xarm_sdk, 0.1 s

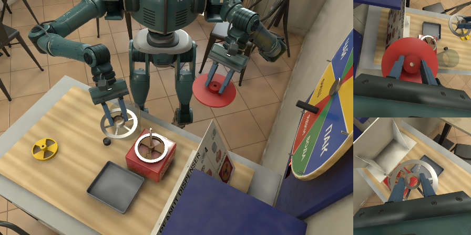R 584 -163 309, 57 25 -78, 40 -92 0, 37. L 522 146 402, 45 -34 -83, -60 -80 0, 39. Base. Camera 1078 -46 1037, -56 8 -82, 5 100 6
right.set_servo_cartesian([584.5, -163.3, 309.4, 179.8, -38.8, 23.8])
right.set_gripper_position(286)
left.set_servo_cartesian([521.8, 145.6, 402.3, 179.9, -34.2, -36.9])
left.set_gripper_position(304)
base.move(0.0, 0.0, 0.0)

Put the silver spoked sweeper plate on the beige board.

right.set_servo_cartesian([580.7, -209.8, 278.7, 179.8, -38.9, 19.8])
right.set_gripper_position(0)
left.set_servo_cartesian([521.7, 145.6, 402.8, 179.9, -34.2, -36.9])
left.set_gripper_position(230)
base.move(-0.1, 0.2, 0.0)
